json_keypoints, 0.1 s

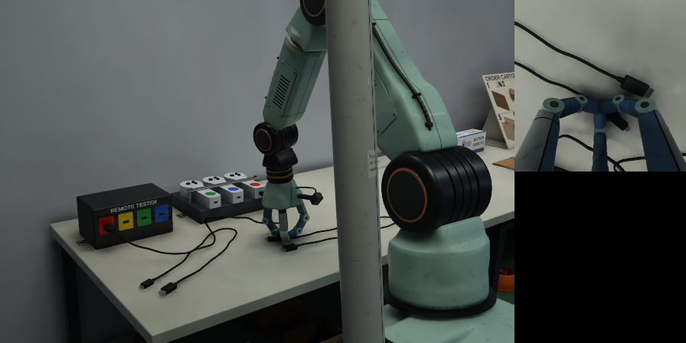R 414 -76 2, -2 -14 -99, 18 97 -14, 1, tips 0 -9 133, 7 5 134, -7 4 134. Base. Camera -528 681 525, 78 -56 -29, -58 -82 1
{"arm": {"points": [416.5, -60.1, 121.0, 411.7, -86.7, 3.6, 415.4, -66.1, 0.6], "thumb": [0.0, -9.0, 133.2], "index": [7.1, 4.5, 134.0], "middle": [-7.2, 3.9, 133.5]}, "base": [0.0, 0.0, 0.000]}

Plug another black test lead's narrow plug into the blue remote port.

{"arm": {"points": [416.6, -59.8, 119.6, 411.8, -85.8, 2.1, 415.4, -66.4, -0.7], "thumb": [0.0, -10.2, 132.8], "index": [3.7, 1.8, 133.0], "middle": [-1.8, 1.0, 133.0]}}
